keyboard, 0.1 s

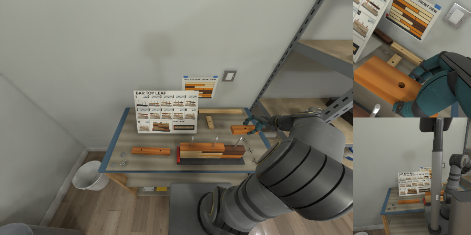R 345 457 352, -31 95 1, -2 -2 100, 34, tips 13 15 105, 17 62 105, 3 62 105. Base. Head 0 47. Camera 713, 0 73 68, 100 0 0

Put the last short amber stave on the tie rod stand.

> a3 f2 s8 j1 x15
